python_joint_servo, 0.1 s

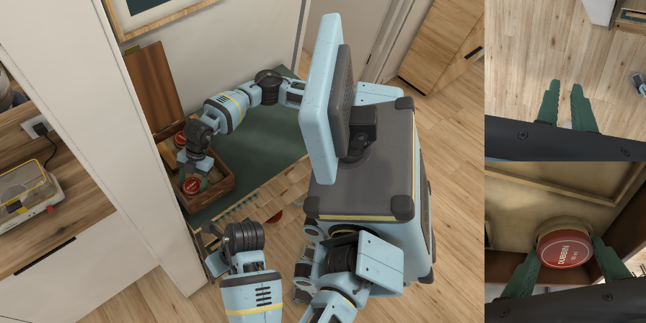R joints 117 12 -83 77 -87 71 -18, 574 60 918, 6 43 -90, -99 14 -1, 66. L joints 147 73 -89 136 96 -105 22, 386 338 1040, 28 18 -94, -59 -75 -32, 16. Torso joints 366. Base. Camera 270 528 1918, 14 -51 -85, -96 -27 0
right.servo_j([2.038, 0.211, -1.455, 1.348, -1.515, 1.232, -0.323])
right.gripper.move(0.066)
left.servo_j([2.571, 1.269, -1.546, 2.374, 1.677, -1.837, 0.391])
left.gripper.move(0.016)
torso.move(0.366)
base.move(0.000, 0.000, 0.000)

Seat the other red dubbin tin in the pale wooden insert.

right.gripper.move(0.081)
